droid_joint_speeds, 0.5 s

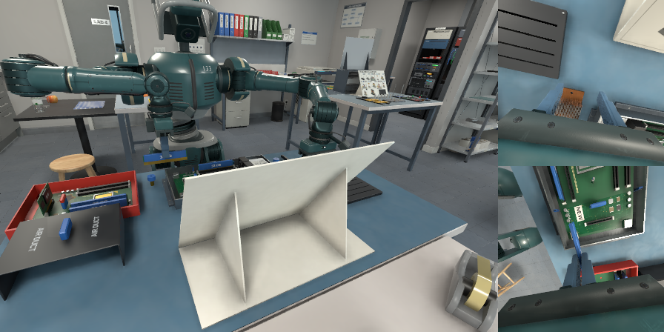R joints 99 46 -95 128 -84 88 -8, 341 -145 111, 0 -1 -100, 100 0 0, 5. L joints 91 45 -97 78 -88 84 33, 542 289 56, -1 0 -100, 0 -100 0, 63. Torso joints 400. Base. Camera 1068 -214 419, -80 40 -44, 43 90 5

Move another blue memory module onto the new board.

[-0.05, -0.82, 0.02, -0.45, 0.00, -0.06, 0.38, 1.00, -0.01, 0.00, 0.00, 0.00, 0.00, -0.01, 0.00, 0.42, 0.003, 0.000, 0.000, 0.000]
